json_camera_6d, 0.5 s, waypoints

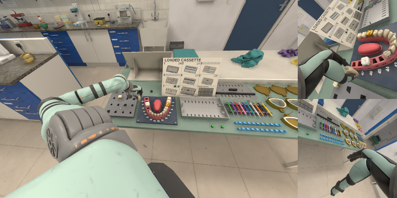R 484 247 266, 5 68 73, 78 -49 39, 81, tips 13 -10 103, 18 89 104, 3 90 105. L -70 -15 727, 6 67 74, -72 55 -44, 9, tips 13 -25 104, 13 -55 105, 6 -38 53. Base. Head 52 45. Camera 1429, -5 -68 -74
{"right": {"position": [0.484, 0.247, 0.266], "rotation": [-0.622, -0.553, 0.555, 0.781, -0.485, 0.392], "gripper": 0.081, "thumb": [0.013, -0.010, 0.103], "index": [0.018, 0.089, 0.104], "middle": [0.003, 0.090, 0.105]}, "left": {"position": [-0.070, -0.015, 0.727], "rotation": [0.697, 0.506, -0.509, -0.715, 0.545, -0.437], "gripper": 0.009, "thumb": [0.013, -0.025, 0.104], "index": [0.013, -0.055, 0.105], "middle": [0.006, -0.038, 0.053]}, "base": [0.000, 0.000, 0.000], "head": [0.899, 0.784]}

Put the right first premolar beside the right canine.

{"right": {"position": [0.484, 0.247, 0.267], "rotation": [-0.622, -0.554, 0.554, 0.781, -0.485, 0.392], "gripper": 0.081, "thumb": [0.013, -0.010, 0.103], "index": [0.018, 0.089, 0.104], "middle": [0.003, 0.090, 0.105]}, "left": {"position": [-0.003, 0.030, 0.701], "rotation": [0.395, 0.663, -0.636, -0.917, 0.330, -0.225], "gripper": 0.000, "thumb": [0.013, -0.038, 0.101], "index": [0.014, -0.043, 0.101], "middle": [0.006, -0.038, 0.053]}, "base": [0.000, 0.000, 0.000], "head": [0.898, 0.784]}
